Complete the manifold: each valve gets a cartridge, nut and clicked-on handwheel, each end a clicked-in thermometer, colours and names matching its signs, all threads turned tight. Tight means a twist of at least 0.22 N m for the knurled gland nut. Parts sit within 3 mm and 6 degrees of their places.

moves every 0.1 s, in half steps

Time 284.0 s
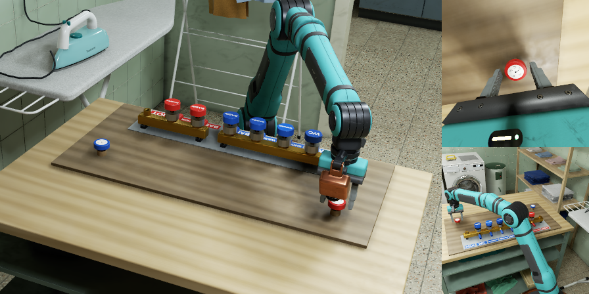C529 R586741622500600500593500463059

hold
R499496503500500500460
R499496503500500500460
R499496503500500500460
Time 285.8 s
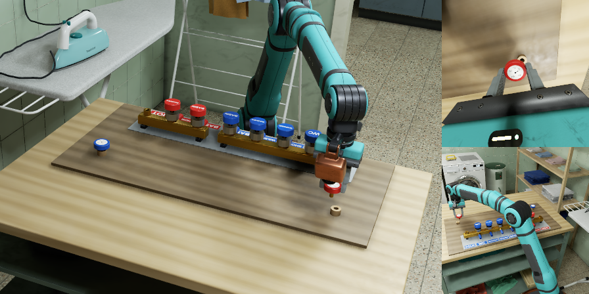C529 R581730626500600500593500464042

R400470584
R395472588
R395474588
R395474588
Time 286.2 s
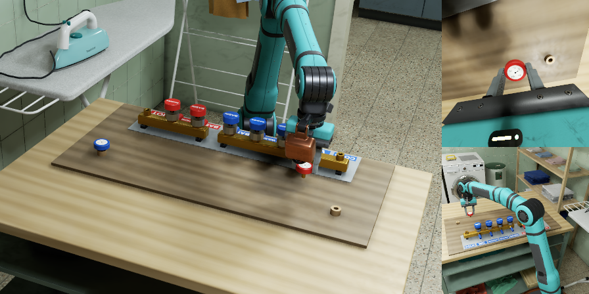C529 R564725640500600500593500463042

R393474589
R393474589
R393474589
R393474589
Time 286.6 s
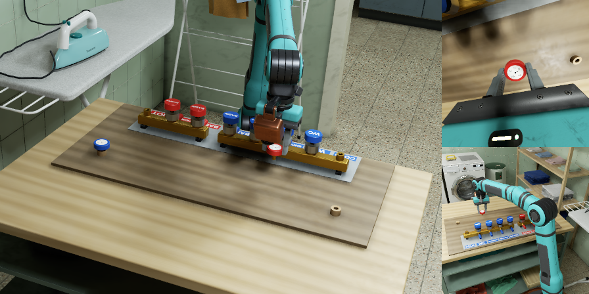C529 R546722655500600500593500463042

R393472589
R393472589
R393474589
R395474588
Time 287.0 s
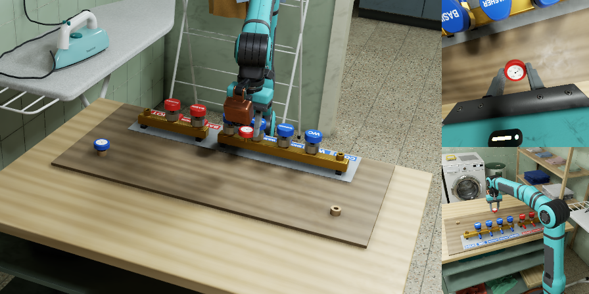C529 R527717669500600500593500463042

R395474588
R395474588
R393474589
R393476589
